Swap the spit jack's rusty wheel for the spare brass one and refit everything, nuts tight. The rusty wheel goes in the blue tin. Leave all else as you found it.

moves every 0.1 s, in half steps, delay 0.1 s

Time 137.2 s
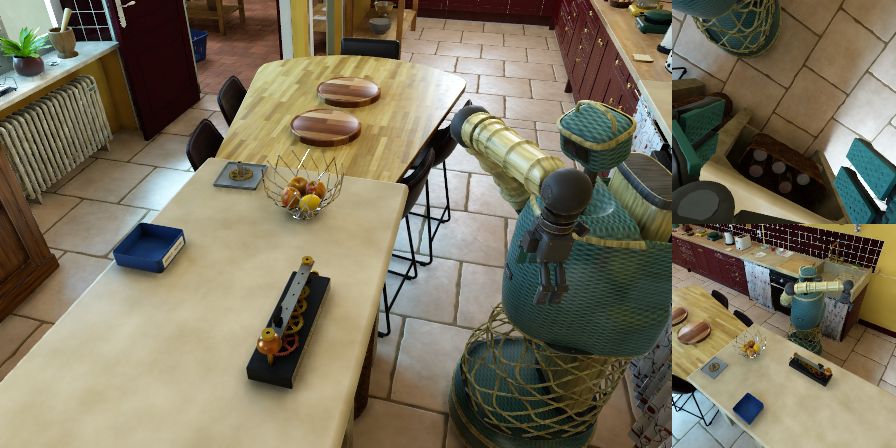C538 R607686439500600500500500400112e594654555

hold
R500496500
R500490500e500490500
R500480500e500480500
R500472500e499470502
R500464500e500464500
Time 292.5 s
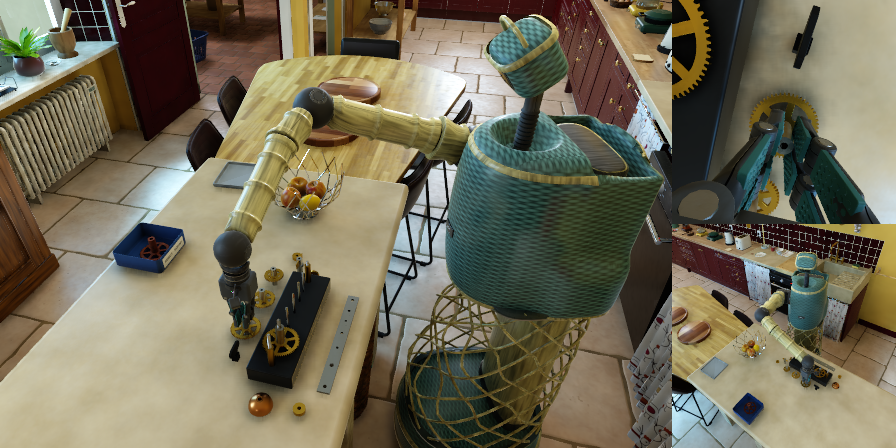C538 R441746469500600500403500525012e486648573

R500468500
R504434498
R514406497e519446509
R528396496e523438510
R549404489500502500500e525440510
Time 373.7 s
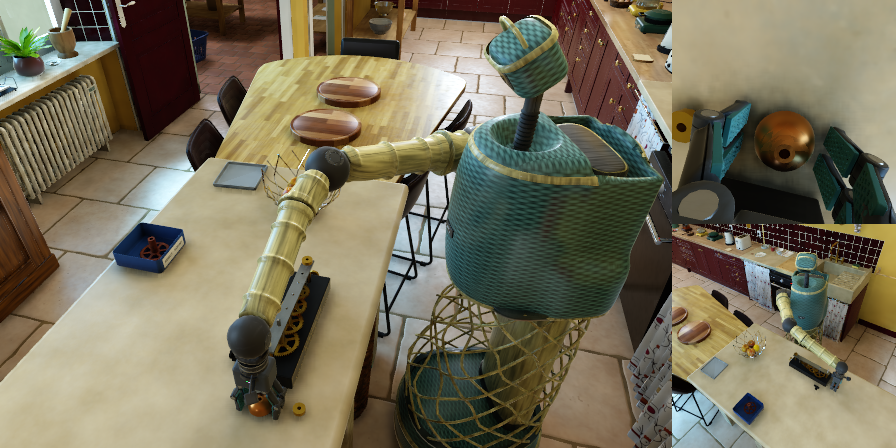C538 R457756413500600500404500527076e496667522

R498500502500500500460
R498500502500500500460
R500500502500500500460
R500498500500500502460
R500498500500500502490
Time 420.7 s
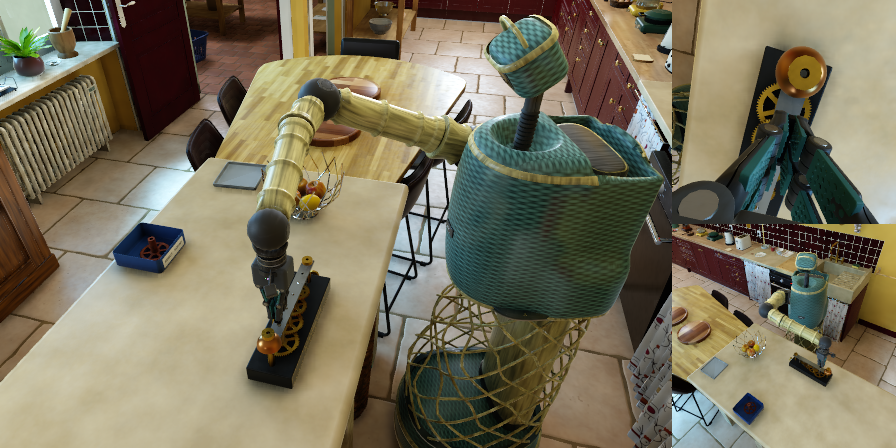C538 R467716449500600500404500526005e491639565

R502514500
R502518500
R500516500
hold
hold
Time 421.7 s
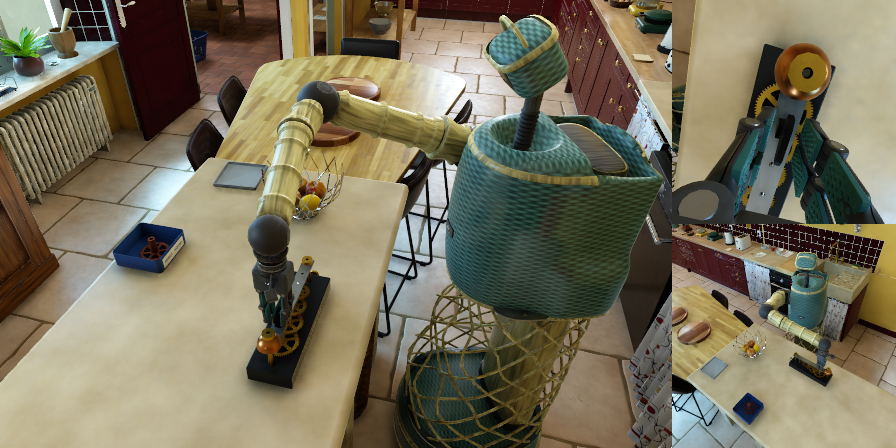C538 R467720449500600500404500526034e490641565

R502486500
R502462500
R504436502
R512420505
R525412512
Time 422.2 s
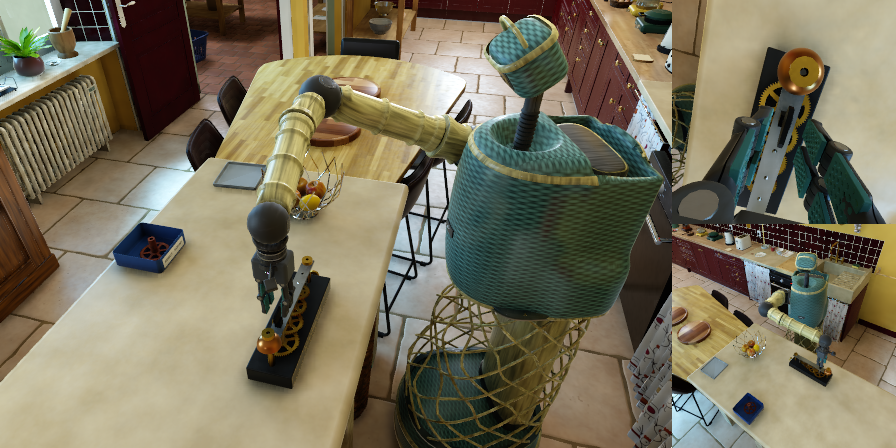C538 R468708450500600500404500526034e492635567

R543414521
R558422528
R568432533
R564444530
R551458524
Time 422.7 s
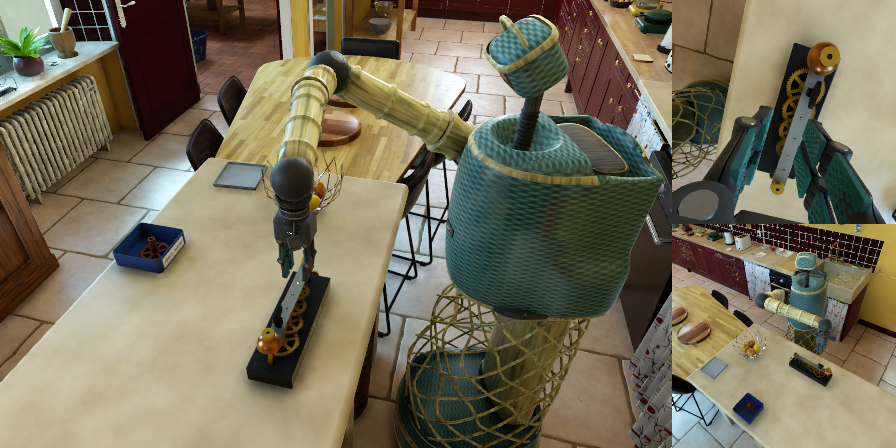C538 R483687457500600499404500526034e498621576

R531476516
R512490507
R502498500
hold
hold
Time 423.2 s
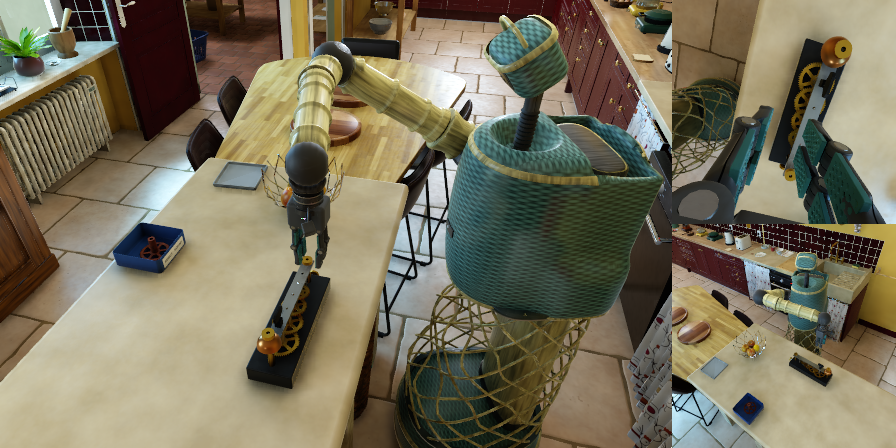C538 R487684459500600500404500526034e500619579

hold
hold
hold
hold
hold
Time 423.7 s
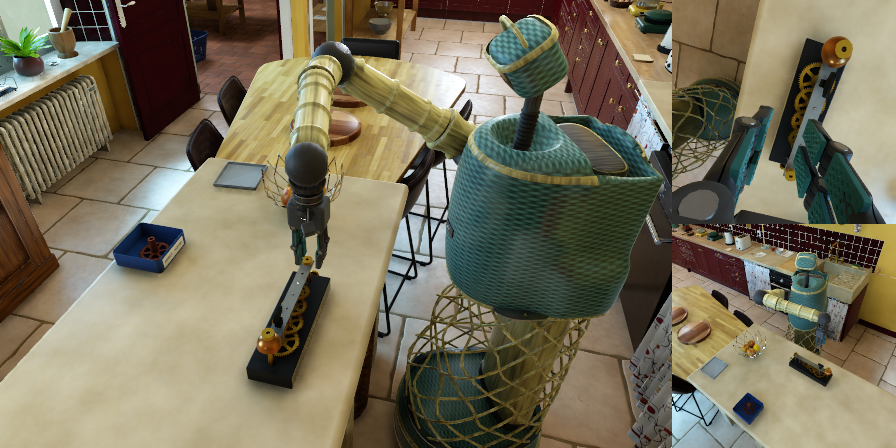C538 R487684459500600500404501526034e500619579

hold
hold
hold
hold
hold
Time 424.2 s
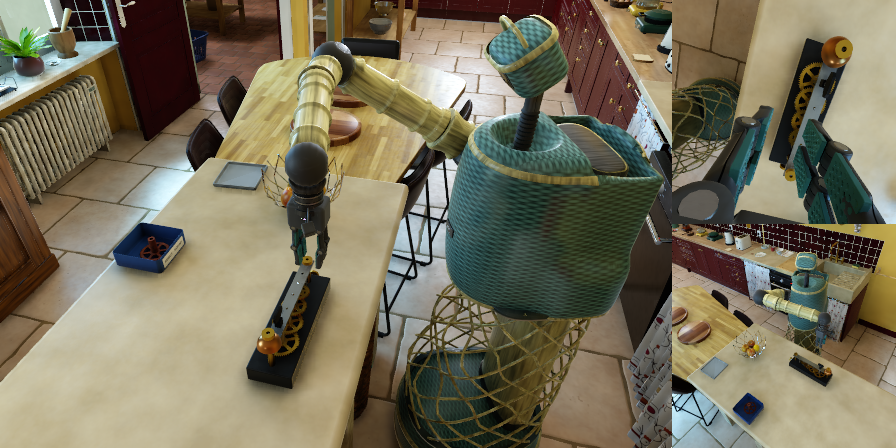C538 R487684459500600500404501526034e500619578

done
